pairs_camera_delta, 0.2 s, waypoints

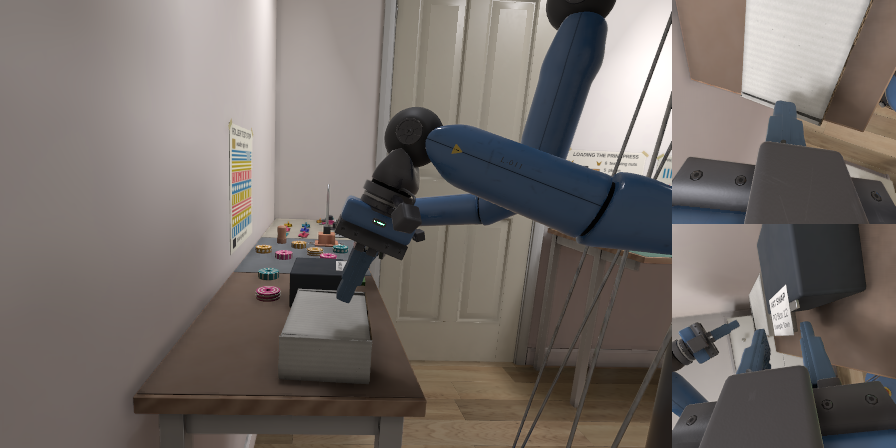R 57 74 813, -51 46 -73, -4 83 56, 34. L 14 92 502, -39 91 17, 92 39 5, 0. Base. Camera 1077, 4 -98 -17

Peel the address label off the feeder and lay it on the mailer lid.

R: position x=-4 y=+3 z=-5 rotation rx=+0.0 ry=+0.1 rz=+0.0 | L: position x=+0 y=+0 z=+0 | base forward=+0 left=+0 turn_left=+0.0
